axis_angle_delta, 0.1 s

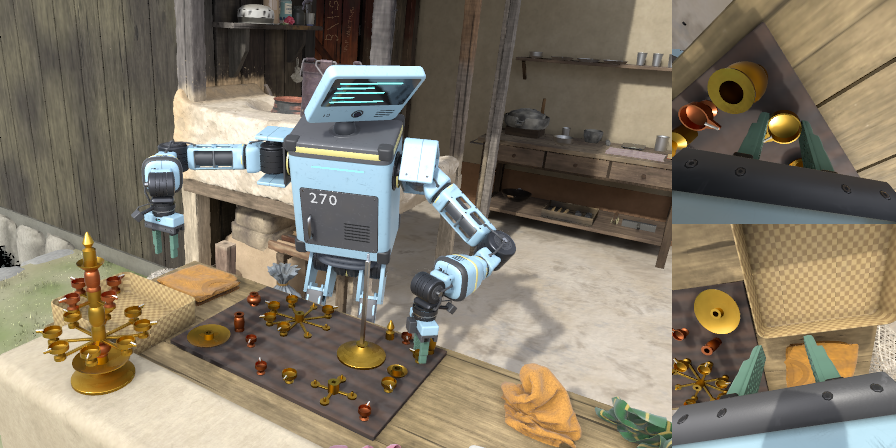R 429 -440 237, 0 0 -100, -20 -98 0, 50. L 418 335 40, -1 -1 -100, 91 42 -1, 38. Base. Camera 1765 412 900, -91 -23 -34, -26 96 5

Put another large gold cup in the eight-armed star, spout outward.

left position: -0.2 -0.3 0.9; rotation: 0.00 0.00 -1.00 1.0; gripper: 0.0
base: 0.0 0.0 0.0
